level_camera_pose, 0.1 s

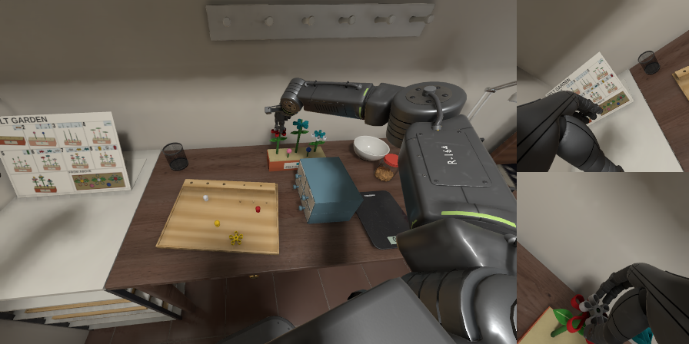R 84 396 630, 1 100 8, -12 -7 99, 34, tips 12 15 105, 20 62 105, 5 62 106, -8 34 53, -18 33 48. L -458 240 179, 0 100 0, 36 0 -93, 81, tips 13 10 103, 18 -89 104, 3 -90 105, -11 -90 102, -24 -88 86. Base. Head -21 46. Camera 593, 0 72 70, 100 0 0
R521599407501600508488493599034t500500500i500500500m500500500r500500500l500500500 L386560295500600500536500407081t500500500i500500500m500500500r500500500l500500500 B500500500 E500500

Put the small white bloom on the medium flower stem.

R521600407500600503488497599032t501501500i500499500m500499499r499500501
